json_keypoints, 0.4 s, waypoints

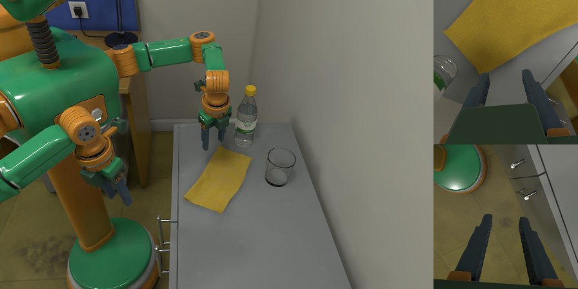R 328 -56 142, 3 14 -99, 97 24 6, 36. L 338 259 103, -10 12 -99, -22 -97 -9, 44. Camera 761 -264 738, -45 57 -69, 76 65 5
{"right": {"points": [324.2, -72.2, 260.7, 300.8, -62.5, 140.0, 355.3, -49.1, 143.7]}, "left": {"points": [349.9, 244.7, 221.6, 330.7, 227.8, 100.1, 344.7, 290.3, 106.2]}}

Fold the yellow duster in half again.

{"right": {"points": [324.5, -72.2, 260.9, 301.1, -62.6, 140.2, 355.5, -49.2, 143.8]}, "left": {"points": [346.1, 232.7, 215.0, 360.6, 201.6, 95.1, 343.3, 267.7, 95.3]}}
